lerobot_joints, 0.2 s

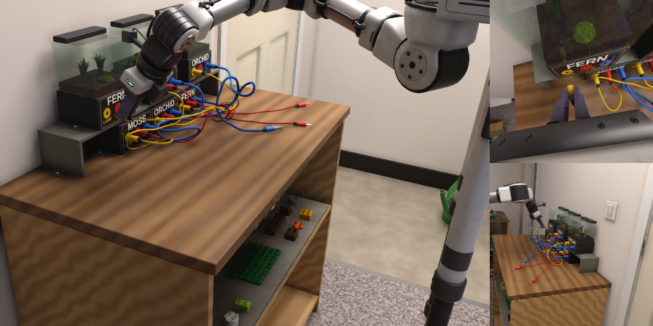R joints 29 105 -96 108 69 -75 85, 800 195 128, 55 -1 -83, -2 -100 0, 11. Torso joints 600. Camera 166 1032 525, 35 -83 -44, -91 -42 5
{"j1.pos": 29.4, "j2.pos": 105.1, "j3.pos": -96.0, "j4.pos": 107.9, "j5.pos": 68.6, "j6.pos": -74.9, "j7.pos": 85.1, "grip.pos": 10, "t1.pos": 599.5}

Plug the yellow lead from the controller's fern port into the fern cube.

{"j1.pos": 28.5, "j2.pos": 105.3, "j3.pos": -96.7, "j4.pos": 105.1, "j5.pos": 69.1, "j6.pos": -73.6, "j7.pos": 83.4, "grip.pos": 0, "t1.pos": 599.4}
